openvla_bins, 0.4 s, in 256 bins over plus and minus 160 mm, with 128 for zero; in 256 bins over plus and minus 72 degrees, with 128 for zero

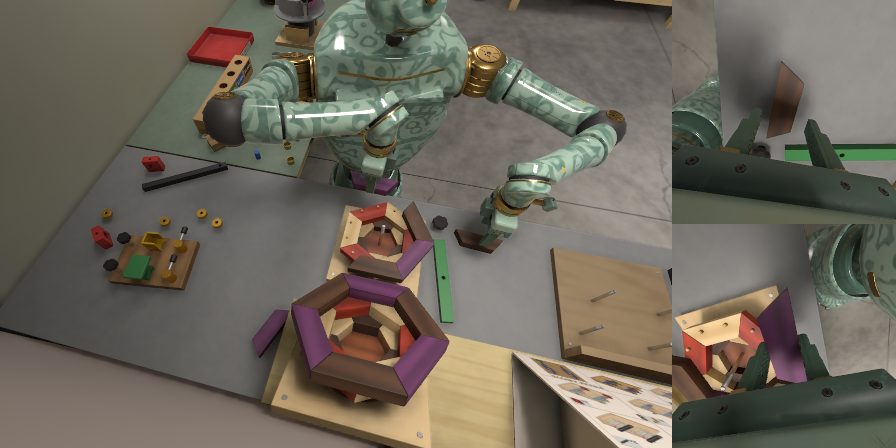R 91 -106 798, -1 49 87, 29 -83 48, 37. L 383 18 817, 0 50 87, -30 83 -48, 55. Base. Camera 790, -1 -50 -87

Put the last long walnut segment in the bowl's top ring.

156 148 125 128 126 124 62 128 128 128 128 128 128 129 128 128 128
